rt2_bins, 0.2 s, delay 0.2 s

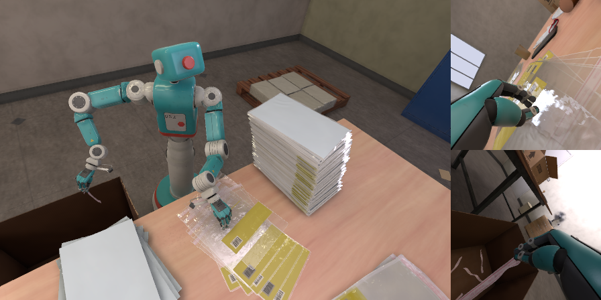R 356 -333 652, 27 -13 -95, 86 -41 30, 0, tips 11 29 83, 16 32 83, 5 34 84, -6 27 40, -14 26 36. L 539 219 760, 31 26 -91, -70 -58 -41, 4, tips 10 -24 82, 16 -38 83, 4 -37 83, -6 -26 44, -14 -25 39. Camera 933 151 1531, -70 7 -71, 0 100 10

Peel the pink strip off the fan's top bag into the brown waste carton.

0 127 125 103 128 128 128 255 128 128 128 128 128 128 128 128 128 128 128 128 128 128 128 128 128 128 128 128 128 241 128 128 128 128 128 128 128 128 128 128 128 128 128 128 128
